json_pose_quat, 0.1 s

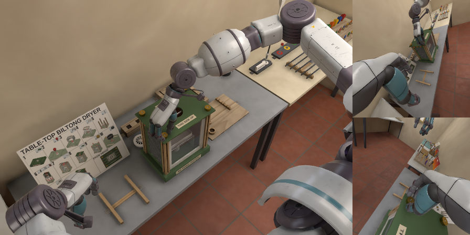R 604 124 299, -1 -1 -100, 0 100 -1, 19, tips 21 38 154, 34 78 155, 9 76 155. L 457 520 439, 0 0 -100, -70 71 0, 77, tips 21 -9 154, 30 -106 155, 6 -107 154. Base. Camera 11 572 1241, 50 -43 -75, -65 -76 0
{"right": {"position": [0.604, 0.124, 0.299], "rotation": [0.006, -0.001, -1.000, 0.004], "gripper": 0.019, "thumb": [0.021, 0.038, 0.154], "index": [0.034, 0.078, 0.155], "middle": [0.009, 0.076, 0.155]}, "left": {"position": [0.457, 0.520, 0.439], "rotation": [0.000, -0.380, 0.925, 0.001], "gripper": 0.077, "thumb": [0.021, -0.009, 0.154], "index": [0.030, -0.106, 0.155], "middle": [0.006, -0.107, 0.154]}, "base": [0.000, 0.000, 0.000]}

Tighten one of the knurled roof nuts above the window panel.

{"right": {"position": [0.604, 0.124, 0.298], "rotation": [0.006, -0.001, -1.000, 0.003], "gripper": 0.003, "thumb": [0.022, 0.051, 0.151], "index": [0.033, 0.074, 0.154], "middle": [0.009, 0.071, 0.153]}}
